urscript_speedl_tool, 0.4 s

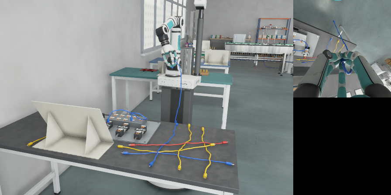R 187 283 1771, 32 91 -25, 69 -40 -60, 11, tips 0 -12 145, 11 -4 146, 9 11 145, -9 11 145, -11 -3 146. Base. Camera 1499, 0 29 96, 100 -1 0

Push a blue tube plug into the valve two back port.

speedl(in_tool([-0.044, -0.302, 0.093, -0.16, 0.09, -0.36]), a=5)
rq_move(234)
set_thumb([0.000, 0.000, 0.000])
set_index([0.000, 0.000, 0.000])
set_middle([0.000, 0.000, 0.000])
set_ring([0.000, 0.000, 0.000])
set_little([0.000, 0.000, 0.000])
set_base([0.000, 0.000, 0.000])
